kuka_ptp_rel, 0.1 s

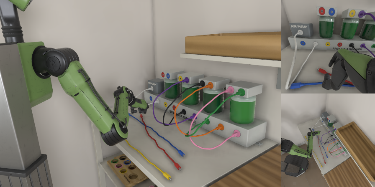R joints -1 30 115 -76 84, 513 -340 44, 45 20 -87, 45 -89 3, 15, tips 17 26 107, 17 67 108, 7 44 74, -10 40 66. Torso joints 736. Base. Camera -635 -637 508, 93 23 -28, 22 -97 -6

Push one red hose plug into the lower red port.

PTP_REL {A1 0.70, A2 -0.60, A3 -1.51, A4 0.90, A5 -0.65}
GRIP(14.5)
